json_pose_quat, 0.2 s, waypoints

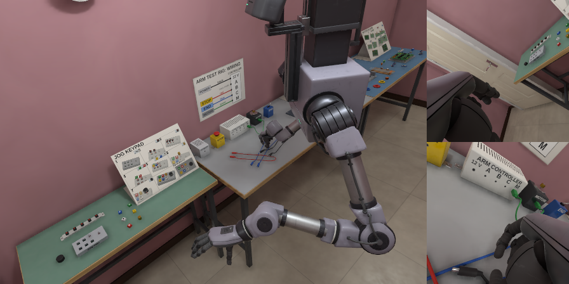R 121 -476 32, 0 0 -100, 20 -98 0, 7, tips 16 31 109, 22 62 110, 5 44 74, -11 40 66, -27 37 60. L 442 383 264, 43 27 -86, -89 26 -37, 96, tips 15 12 123, 26 -105 124, 5 -106 125, -16 -106 122, -40 -102 103. Base. Camera 351 886 1067, 5 -82 -58, -99 2 -12
{"right": {"position": [0.121, -0.476, 0.032], "rotation": [0.000, -0.995, -0.101, 0.000], "gripper": 0.007, "thumb": [0.016, 0.031, 0.109], "index": [0.022, 0.062, 0.110], "middle": [0.005, 0.044, 0.074], "ring": [-0.011, 0.040, 0.066], "little": [-0.027, 0.037, 0.060]}, "left": {"position": [0.442, 0.383, 0.264], "rotation": [0.262, -0.609, 0.748, -0.031], "gripper": 0.096, "thumb": [0.015, 0.012, 0.123], "index": [0.026, -0.105, 0.124], "middle": [0.005, -0.106, 0.125], "ring": [-0.016, -0.106, 0.122], "little": [-0.040, -0.102, 0.103]}, "base": [0.000, 0.000, 0.000]}

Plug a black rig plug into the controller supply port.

{"right": {"position": [0.127, -0.470, 0.016], "rotation": [0.001, -0.996, -0.094, 0.000], "thumb": [0.016, 0.032, 0.109], "little": [-0.027, 0.038, 0.060]}, "left": {"position": [0.442, 0.383, 0.263], "rotation": [0.261, -0.609, 0.748, -0.032]}}
